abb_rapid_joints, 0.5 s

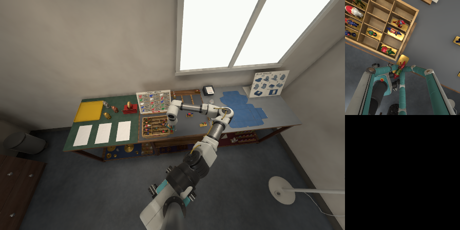R joints 44 83 -52 116 -99 84 -16, 375 -376 144, 1 -1 -100, -67 -74 0, 8, tips 0 -19 202, 6 3 199, -6 3 199. Torso joints 389. Base. Head -44 58. Camera 41 -59 1140, 38 -36 -85, -69 -72 0
MoveAbsJ [44.1,83.3,-52.2,116.1,-99.4,83.9,-16.3], vmax, fine, tool0;
g_MoveTo 8.0;
Set_thumb [0.0,-18.8,201.9];
Set_index [5.6,2.7,199.1];
Set_middle [-5.6,2.7,199.4];
Set_torso [389.1];
Set_base [0.0,0.0,0.0];
Set_head [-43.8,58.0];

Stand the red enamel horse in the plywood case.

MoveAbsJ [51.2,69.0,-54.3,111.5,-104.8,93.4,37.9], vmax, fine, tool0;
g_MoveTo 0.0;
Set_thumb [0.0,-10.3,199.6];
Set_index [3.6,-4.5,197.4];
Set_middle [-3.9,-2.7,197.9];
Set_torso [390.4];
Set_base [0.0,0.1,0.0];
Set_head [-43.7,58.1];
